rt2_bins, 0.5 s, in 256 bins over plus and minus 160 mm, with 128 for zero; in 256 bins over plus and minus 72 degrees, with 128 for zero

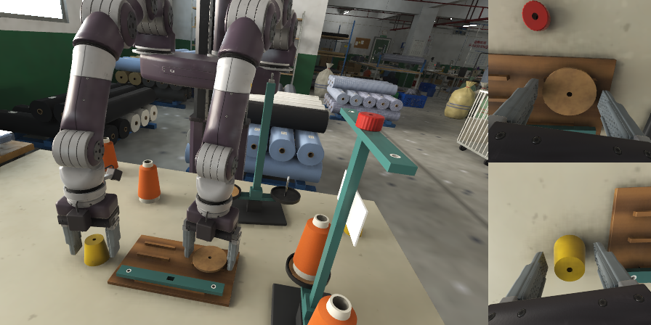R 546 -113 30, 1 0 -100, -15 99 0, 68. L 510 126 28, 0 0 -100, 14 99 0, 87. Base. Camera 946 213 460, -91 -8 -42, -13 99 10

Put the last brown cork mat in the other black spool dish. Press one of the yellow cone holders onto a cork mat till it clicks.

0 128 128 128 128 128 128 167 128 128 128 129 128 127 84 128 128 128
